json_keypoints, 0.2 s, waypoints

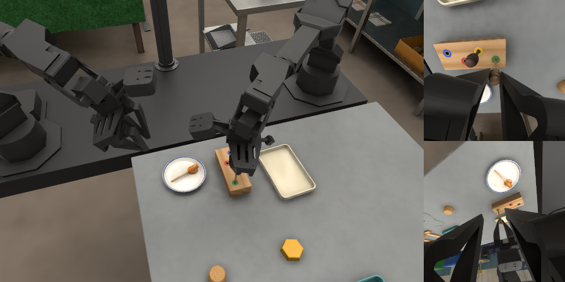R 331 -128 188, 13 49 -86, -97 25 0, 31. L 385 53 96, -3 -11 -99, 94 -34 0, 14. Camera 741 -117 647, -62 19 -76, 29 96 1
{"right": {"points": [315.8, -185.8, 292.3, 355.8, -134.0, 188.6, 307.0, -121.2, 188.4]}, "left": {"points": [389.1, 66.0, 215.2, 400.9, 47.4, 96.1, 369.0, 58.9, 95.9]}}

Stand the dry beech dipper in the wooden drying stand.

{"right": {"points": [315.8, -185.8, 292.3, 355.8, -134.0, 188.6, 307.0, -121.2, 188.5]}, "left": {"points": [389.1, 66.2, 211.0, 396.3, 49.3, 91.8, 373.7, 57.4, 91.7]}}
